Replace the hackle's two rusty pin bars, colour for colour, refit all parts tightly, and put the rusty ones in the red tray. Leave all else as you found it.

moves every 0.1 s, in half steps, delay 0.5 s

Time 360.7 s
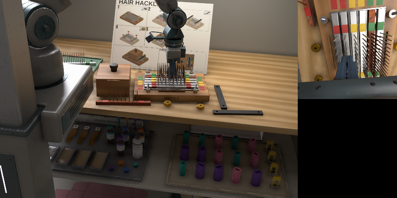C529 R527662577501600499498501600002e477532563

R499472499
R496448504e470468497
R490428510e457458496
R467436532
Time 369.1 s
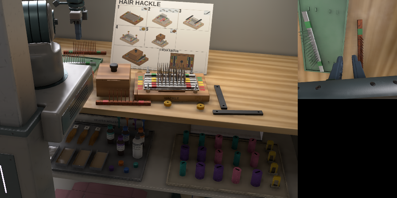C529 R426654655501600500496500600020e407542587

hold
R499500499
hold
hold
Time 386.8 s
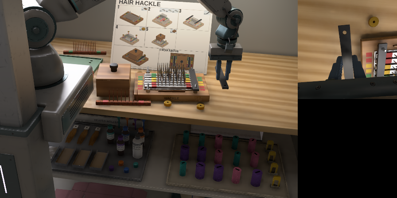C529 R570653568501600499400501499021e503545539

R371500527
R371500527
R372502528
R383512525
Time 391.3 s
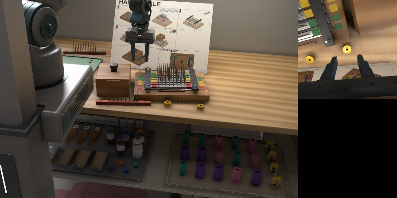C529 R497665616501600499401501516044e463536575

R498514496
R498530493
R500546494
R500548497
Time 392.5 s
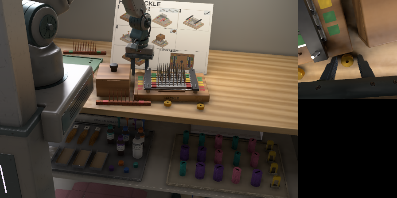C529 R497678615501600499401501516044e467545579

hold
hold
hold
hold
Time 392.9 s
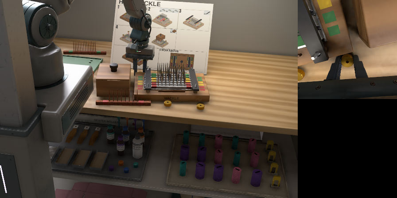C529 R497678615501600499401501517026e467545579

R500488500500492500500
R500474500500480500500
R501460499500454500500
R503454497500430500500
R504454496500416500500
R504458493500412500500
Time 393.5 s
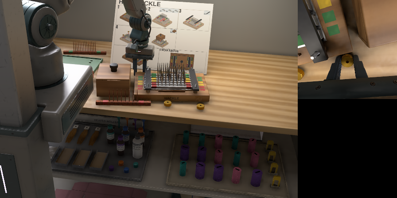C529 R497678615500600499401501516026e467545579

R507462490500412500500
R508464488500412500500
R509470484500412500500
R512474484500414500500
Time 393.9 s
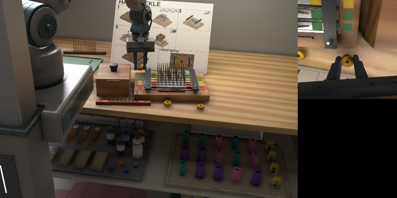C529 R497670615501600499403500478026e468540574

R513480480500414500500
R515484478500412500500
R516488474500412500500
R518492473500416500500
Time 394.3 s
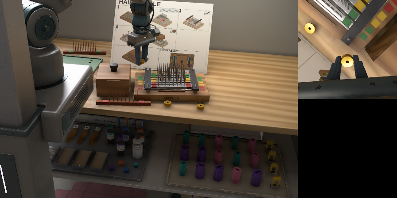C529 R499662612501600499442500419026e475533564

R516496474500428500500
R513498480500446500500
R507500490500470500500
hold
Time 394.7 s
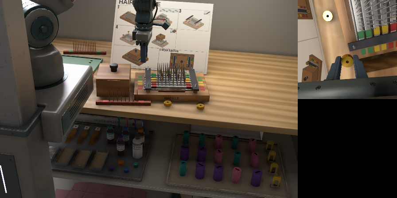C529 R502658607501600499501499400026e482531556

hold
hold
R500510500
R500522500
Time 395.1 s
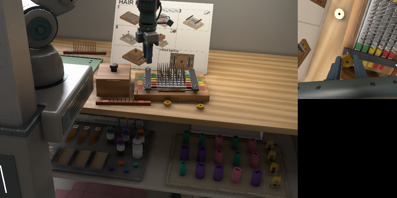C529 R505658603501600500540499409026e487531550

R500528500
R500528500
R501522499
R501520501
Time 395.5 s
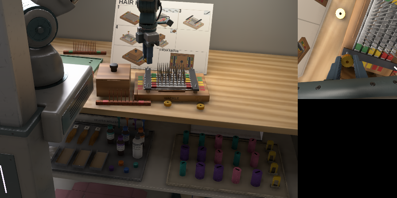C529 R504658603501600500541499409026e487531550

hold
R501520501
hold
hold
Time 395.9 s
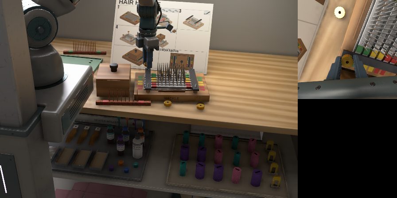C529 R504662603501600500541499409026e488534552

R501510501
R501504501
R501502501
hold
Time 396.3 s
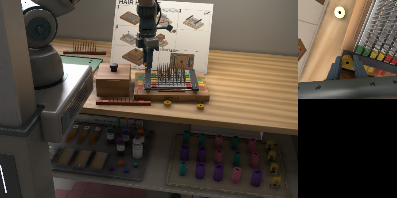C529 R504663603501600499541499409026e488535553

hold
R499502501
hold
R499502499
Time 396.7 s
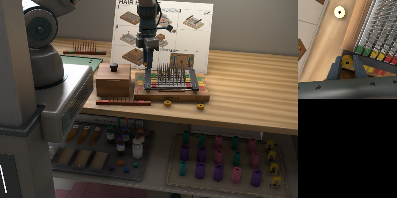C529 R504663603501600499541499409026e488535552

hold
R500502497
hold
R503502497
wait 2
R503502500
hold
R501502501
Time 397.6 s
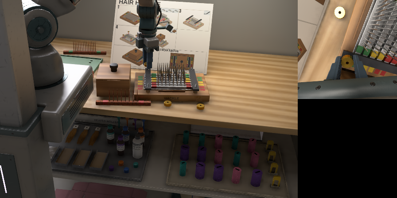C529 R504663603501600500541499409026e488534552

R499500501
hold
hold
hold
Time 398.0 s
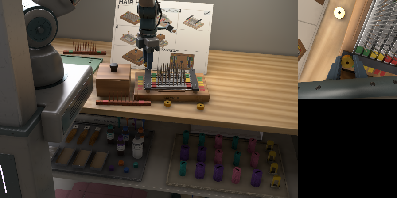C529 R505663603501600499541499409026e488535552

R500504500
R500508500
R499512499
R499510499
R497506500
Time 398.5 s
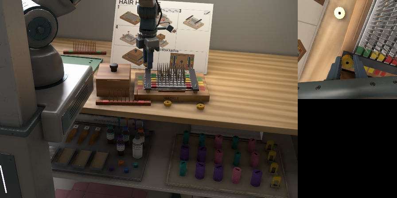C529 R505663603501600499541499409026e488535552

hold
hold
R497504500499548501500e482496519
R497504500500598503500
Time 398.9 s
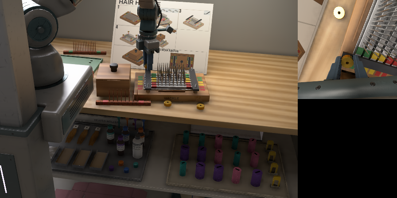C529 R505665603501600500541499409026e489536553

R496504499500622500500
R496504499500626500500
R496504499500626500500
R496504499500626500500
R496504499500626500500
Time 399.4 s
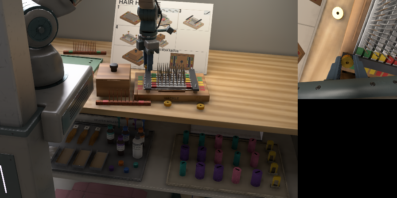C529 R505665603501600499520499402026e486535556

R496504499500626500500
R496506499501626501500
R494506497501626501500
R494506497500626500500
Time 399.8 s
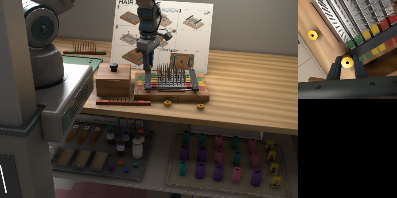C529 R505665603501600499445500417026e480533561

R494506497499626501500
R494506497499626501500
R494506497499626501500
R494506497499626501500e456516535
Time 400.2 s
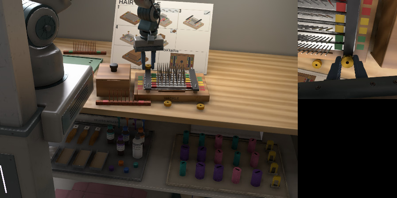C529 R505665603501600500400501503026e471533568

R493506499499626501500
R493506499501626501500
R493506499501624501500
R494506497499624501500
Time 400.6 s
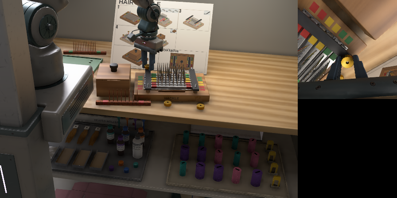C529 R505665603501600500440501580025e462535575

R494506497499626501500
R494506497500626500500
R494508497500626500500
R494508497501626501500
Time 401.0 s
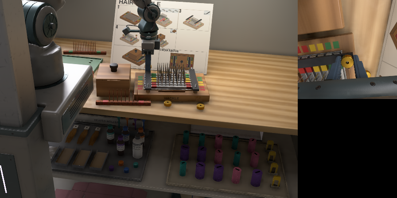C529 R505665603501600500526500597026e454538581

R494508497501618501500e464532524
R494508497499576501500e474526516
R494508497499530501500
hold
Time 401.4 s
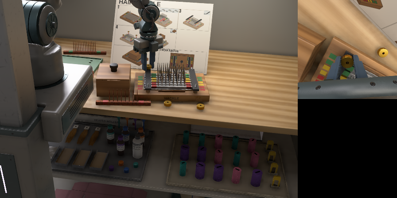C529 R505665604501600499586499550025e448541585

hold
R494508497499500501510
hold
hold
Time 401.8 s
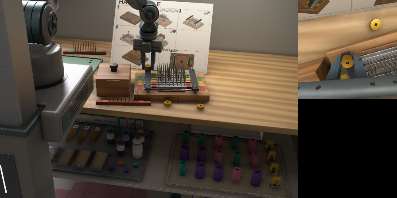C529 R505665604501600500597499475025e441547589

hold
R500498500500492500500
R500498500500450500500
R500498500500406500500
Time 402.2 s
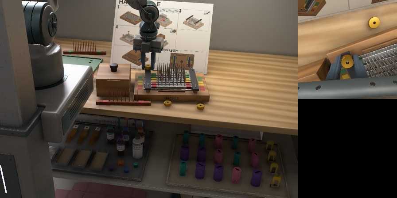C529 R504666603501600499597499475035e441547589

R500498500500382500500
R500498500500376500500
R500500500500376500500
R500500500501376501500
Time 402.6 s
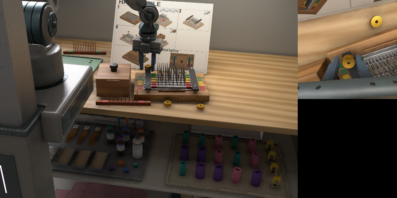C529 R504666603501600499598499480035e442546588

R500498500500376503500
R500498500500376500500
R499498501500376500500
R500500500500376500500
